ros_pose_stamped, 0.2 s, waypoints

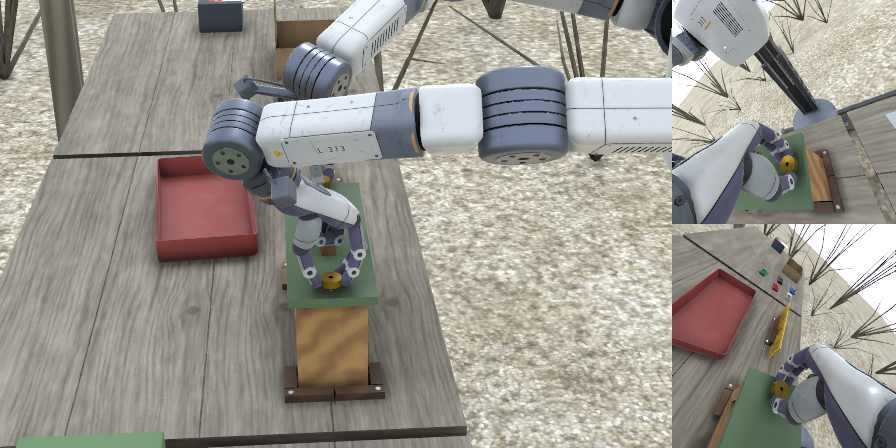R 609 -145 166, 0 0 -100, -21 -98 0, 20, tips 16 29 124, 23 64 125, 6 63 125, -10 40 64, -21 39 57. L 615 146 166, 0 0 -100, 95 32 0, 19, tips 14 -30 123, 24 -64 125, 6 -63 124, -10 -40 63, -21 -39 57. Base. Camera 679 1349 850, -5 -89 -45, -100 7 -1
right_pose: {position: {x: 0.6093, y: -0.1447, z: 0.1661}, orientation: {x: -0.995, y: 0.103, z: -0.001, w: 0.000}}
right_gripper: {position: 0.0198}
right_thumb: {thumb_x: 0.0159, thumb_y: 0.0291, thumb_z: 0.1239}
right_index: {index_x: 0.0234, index_y: 0.0643, index_z: 0.1250}
right_middle: {middle_x: 0.0057, middle_y: 0.0633, middle_z: 0.1249}
right_ring: {ring_x: -0.0098, ring_y: 0.0402, ring_z: 0.0638}
right_little: {little_x: -0.0210, little_y: 0.0394, little_z: 0.0573}
left_pose: {position: {x: 0.6146, y: 0.1455, z: 0.1663}, orientation: {x: 0.583, y: 0.813, z: -0.002, w: 0.001}}
left_gripper: {position: 0.0189}
left_thumb: {thumb_x: 0.0142, thumb_y: -0.0296, thumb_z: 0.1234}
left_index: {index_x: 0.0239, index_y: -0.0642, index_z: 0.1252}
left_middle: {middle_x: 0.0062, middle_y: -0.0629, middle_z: 0.1241}
left_ring: {ring_x: -0.0095, ring_y: -0.0399, ring_z: 0.0633}
left_little: {little_x: -0.0210, little_y: -0.0390, little_z: 0.0572}
base: {forward: 0.0000, left: 0.0000, turn_left: 0.000}

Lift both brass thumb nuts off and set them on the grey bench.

right_pose: {position: {x: 0.6093, y: -0.1446, z: 0.1671}, orientation: {x: -0.987, y: -0.162, z: -0.001, w: 0.000}}
right_gripper: {position: 0.0051}
right_thumb: {thumb_x: 0.0163, thumb_y: 0.0411, thumb_z: 0.1211}
right_index: {index_x: 0.0222, index_y: 0.0577, index_z: 0.1231}
right_middle: {middle_x: 0.0063, middle_y: 0.0574, middle_z: 0.1226}
right_ring: {ring_x: -0.0098, ring_y: 0.0402, ring_z: 0.0608}
right_little: {little_x: -0.0200, little_y: 0.0394, little_z: 0.0553}
left_pose: {position: {x: 0.6138, y: 0.1469, z: 0.1661}, orientation: {x: 0.348, y: 0.937, z: -0.002, w: 0.002}}
left_gripper: {position: 0.0039}
left_thumb: {thumb_x: 0.0170, thumb_y: -0.0468, thumb_z: 0.1187}
left_index: {index_x: 0.0220, index_y: -0.0528, index_z: 0.1225}
left_middle: {middle_x: 0.0061, middle_y: -0.0551, middle_z: 0.1222}
left_ring: {ring_x: -0.0095, ring_y: -0.0399, ring_z: 0.0603}
left_little: {little_x: -0.0202, little_y: -0.0390, little_z: 0.0552}
base: {forward: 0.0000, left: -0.0001, turn_left: 0.000}
